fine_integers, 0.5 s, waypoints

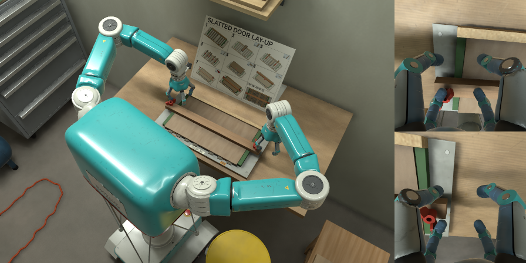R 443 -287 881, 0 -1 -100, -50 -87 1, 66, tips 0 -40 123, 39 0 123, 0 40 123, -40 0 123. L 400 145 881, 1 0 -100, 85 -53 1, 66, tips 0 40 123, 39 0 123, 0 -40 123, -39 0 123. Base. Camera -228 -538 2005, 40 38 -84, 66 -75 -3
44278,-28748,88146,30255,-8087,110,6610,0,-3953,12308,3901,0,12301,0,3997,12291,-3961,0,12299,40039,14463,88093,27361,15243,172,6612,0,3965,12330,3927,0,12284,0,-3987,12343,-3910,0,12319,0,0,0

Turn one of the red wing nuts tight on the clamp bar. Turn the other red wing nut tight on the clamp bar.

43138,-28283,88194,30214,-8086,-92,6589,0,-3846,12286,3892,0,12309,0,4053,12275,-4078,0,12278,40197,13244,88166,27402,15290,214,6696,0,3981,12330,3964,0,12289,0,-3931,12339,-3978,0,12298,7,0,0
